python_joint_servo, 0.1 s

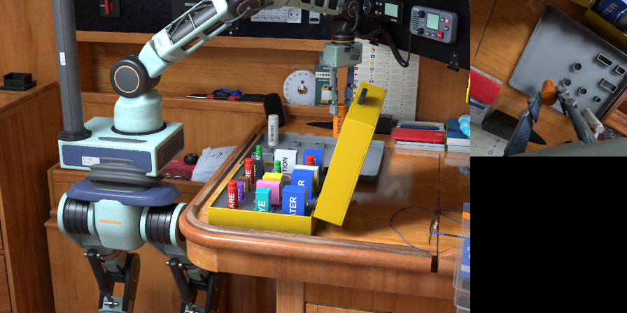R joints -87 -51 -122 77 -43 75 100, 312 -508 149, 0 -1 -100, -71 70 0, 37. Torso joints 285. Base. Camera -1704 -760 720, 91 26 -34, 27 -96 -1
arm.servo_j([-1.511, -0.882, -2.132, 1.342, -0.746, 1.309, 1.739])
arm.gripper.move(0.037)
torso.move(0.285)
base.move(0.000, 0.000, 0.000)

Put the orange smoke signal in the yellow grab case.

arm.servo_j([-1.363, -0.797, -2.082, 1.478, -0.707, 1.286, 1.700])
arm.gripper.move(0.032)
